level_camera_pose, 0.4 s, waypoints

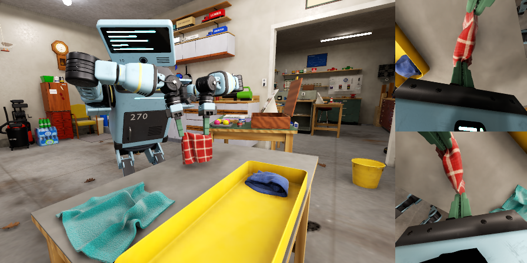R -72 151 780, 20 98 -10, 19 -14 -97, 2. L 34 151 806, -2 99 -16, -21 15 97, 2. Base. Camera 302, 0 18 98, 100 2 0
R482538445520598490519486403002 L508538451498599484479515597002 B500500500

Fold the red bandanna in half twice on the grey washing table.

R498536429532594487554471421003 L520536446514595472443531576003
